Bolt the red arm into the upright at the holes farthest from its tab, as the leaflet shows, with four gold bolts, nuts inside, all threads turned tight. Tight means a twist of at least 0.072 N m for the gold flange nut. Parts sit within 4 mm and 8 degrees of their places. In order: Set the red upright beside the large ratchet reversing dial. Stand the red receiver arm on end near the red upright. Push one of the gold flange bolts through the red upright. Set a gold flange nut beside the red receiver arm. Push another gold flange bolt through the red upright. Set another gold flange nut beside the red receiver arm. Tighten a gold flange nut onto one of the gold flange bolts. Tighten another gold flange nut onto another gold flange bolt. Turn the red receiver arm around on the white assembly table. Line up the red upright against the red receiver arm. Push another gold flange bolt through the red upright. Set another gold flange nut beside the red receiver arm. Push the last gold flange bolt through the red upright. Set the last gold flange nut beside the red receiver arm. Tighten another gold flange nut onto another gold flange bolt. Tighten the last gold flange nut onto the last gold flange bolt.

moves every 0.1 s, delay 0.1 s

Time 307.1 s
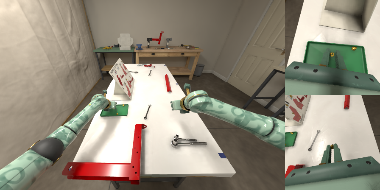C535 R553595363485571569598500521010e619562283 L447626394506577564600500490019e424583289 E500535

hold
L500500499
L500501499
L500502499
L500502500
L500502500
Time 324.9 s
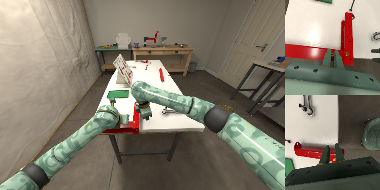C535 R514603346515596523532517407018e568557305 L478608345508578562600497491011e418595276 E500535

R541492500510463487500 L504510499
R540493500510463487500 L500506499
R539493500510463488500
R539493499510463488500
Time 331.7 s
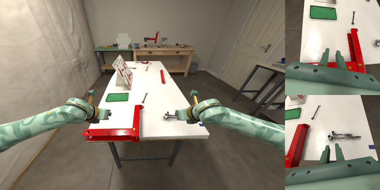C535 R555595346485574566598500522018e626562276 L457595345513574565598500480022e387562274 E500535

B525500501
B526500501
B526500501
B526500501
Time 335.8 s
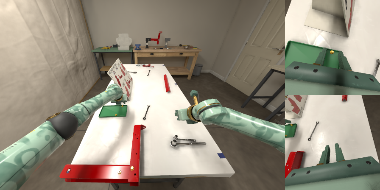C535 R555595346485574566598500522018e626562276 L463620397498585553600500505038e438564302 E500535

L500502502
L500503502
L500503502501500501500
L501506502
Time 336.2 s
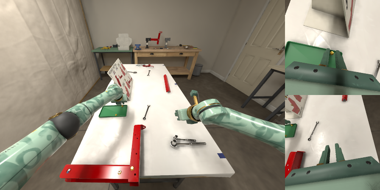C535 R555595346485574566598500522018e626562276 L463621398498585553600500505019e440563302 E500535

L501509500
L500509499
L499508499
hold
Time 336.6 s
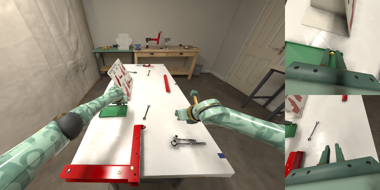C535 R555595346485574566598500522018e626562276 L464624399497585553600501505019e443564302 E500535

L500501500
hold
hold
hold
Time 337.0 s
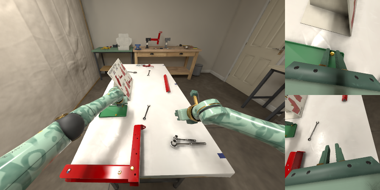C535 R555595346485574566598500522018e626562276 L464625399497585553600501505019e444565302 E500535

L500499499500499500481
hold
L500499500
hold
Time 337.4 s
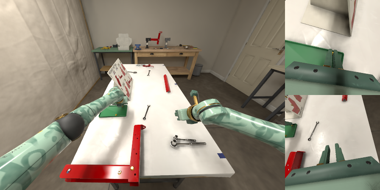C535 R555595346485574566598500522018e626562276 L464625399496585553600501506005e444565302 E500535

hold
hold
L500491499
L501483498499500499500
L504475492495500492500
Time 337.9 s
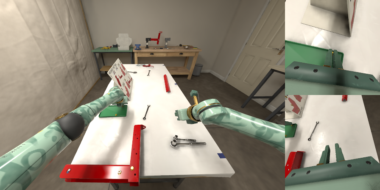C535 R555595346485574566598500522018e626562276 L464624399496584553600501506005e443564302 E500535

R498499499501499500500 L509471483490500484500
R487497500504495502500 L515473470482499474500
R474495501507489505504 L522476460476498466500
R456492502512482509500 L525476456473498461500
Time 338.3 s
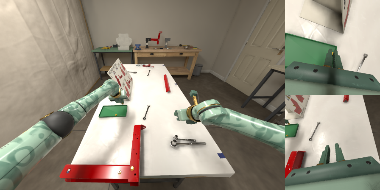C535 R552595346482572567597501525018e626563276 L468613391516590541597479509005e433562301 E500535

R442489502516476512500 L525476455472499459500e482507493
R435488500519473513500 L524474455472499458500
R433487499520472514500 L523471455472498458500
R435487498519472514500 L522470457473498459500
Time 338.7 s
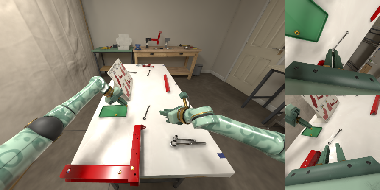C535 R529591347449551569583507556022e622569277 L479602372566574508570435530005e425567298 E500535

R440487497518473513500 L519471461475499461500
R453490497515479511500 L514477469479499469500
R469493497510486508500 L509484479486500479500
R485496498505493504500 L505491489493500489500
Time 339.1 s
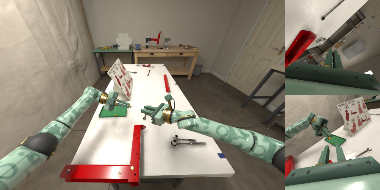C535 R504586346418523553555502583022e613573283 L487591356595529492528423558005e420579290 E500535

R496498499502498501500 L502497496497500496500
hold
hold
hold
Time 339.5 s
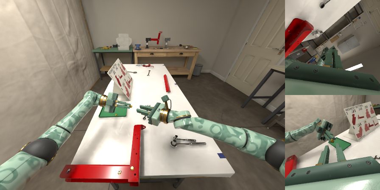C535 R500585345415517549550500587022e611573285 L488588353598519491520425563005e420582288 E500535

R496500502500500500485
R491501505
R485502508
R482503510500499500500
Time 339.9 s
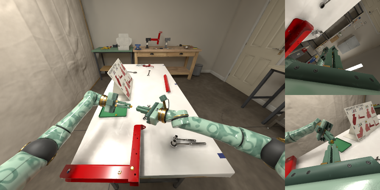C535 R497585347414517549550500587003e609573286 L488588354598519491521425563005e420582288 E500535

R484502508
R489501505
R495500502 L500499499
hold
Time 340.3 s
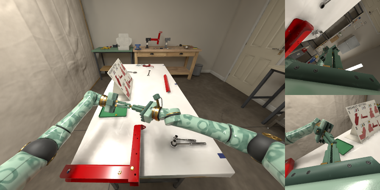C535 R491586350414517548549500587003e602573290 L488588353598519491521425563005e420582288 E500535

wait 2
R499499500
R498500501
R498500501
R498500501
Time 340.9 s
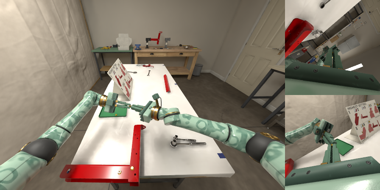C535 R490586351414517548549500587003e602573291 L488588353598519491520425563005e420582288 E500535

R498500501
R500499499
R501499499
hold
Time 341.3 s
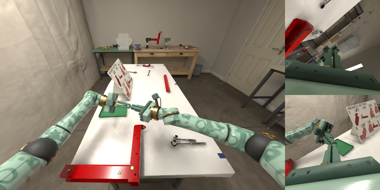C535 R490586351414517548549500587003e601573291 L488588353598519491520425563005e420582288 E500535

hold
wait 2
R500499499500500500518
R500499499500501500500
hold
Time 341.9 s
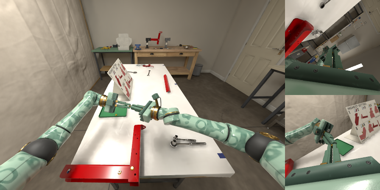C535 R490586351414518548549500587019e601573291 L488588353598519491520425563005e420582288 E500535

hold
R501499499
hold
hold
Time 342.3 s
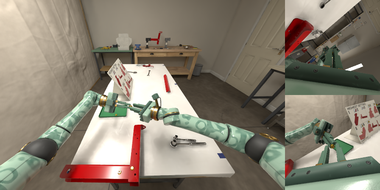C535 R490586351414518549550500587021e601574291 L488588353598519491520425563005e420582288 E500535

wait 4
R499500500
R498500501
R497500501
R498500501
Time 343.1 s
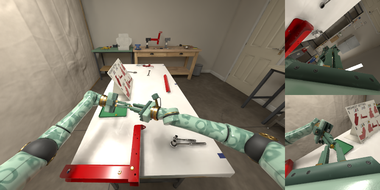C535 R490586351414517549550500587021e601574291 L488588353598519491521425563005e420582288 E500535

R499500500
hold
hold
R500499500500500501479
hold
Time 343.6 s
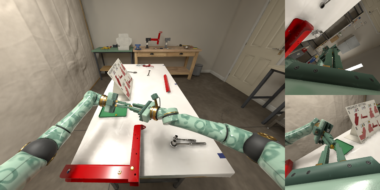C535 R489587352414517549550500587016e600574291 L488588353598519491520425563005e420582288 E500535

hold
hold
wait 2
L500500499500500500510
L500500499500500500508
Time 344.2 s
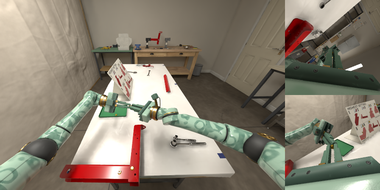C535 R489587352414517549549501587011e600574291 L488588354598519491520425563006e420582288 E500535

hold
hold
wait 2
L496500502500500500507
L491501504501500501500
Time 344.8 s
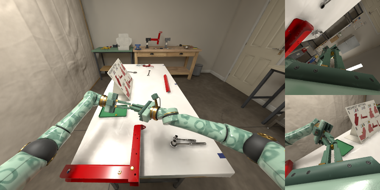C535 R489586352414517549550501587011e600575291 L488589354598519491520425563013e420582288 E500535

R500500499 L486504507503500504500
L483509510506500508518
R504500500500501499500 L484514510511500514500
R511501502498504498500 L485517510515500520500
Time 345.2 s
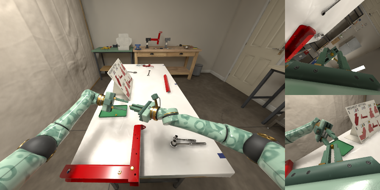C535 R489587352414517549550501587011e600575291 L482591357596525492525423559038e419579290 E500535

R528503506493511495500 L486520509517500524500
R545505510489517492500 L487520510518500526500
R557506512487521491500 L486519510519500526500
R563508513485523490500 L485519510519500525500
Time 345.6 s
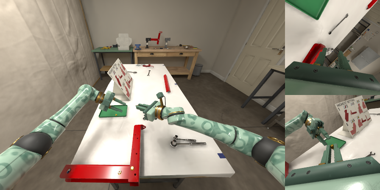C535 R501588355424528559562504578011e606574287 L476600361582557502552424540038e416576290 E500535

R565508513484524489500e519487492 L484519511519500525500
R565508512485525488500 L484517511519499526500
R565508511485525488500 L484517511519499526500
R562506510485523489500 L484516511519500525500
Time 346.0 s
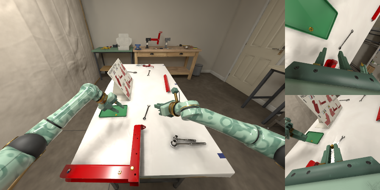C535 R529592361455553572586506550011e615569283 L469608366554581522579442520038e412576288 E500535

R550504507488518491500 L483516512519500525500
R534503504492513494500 L483515512519499526500
R517502502496507496500 L484513511518499525500
R505500501 L485511510517500523500
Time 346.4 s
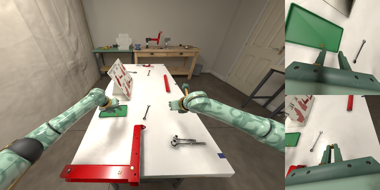C535 R550595364482569570597501524011e618563283 L461615372521586547596473507038e411578286 E500535

L489509507513500518500
L493506504509500512500
L496503502505500506500
hold
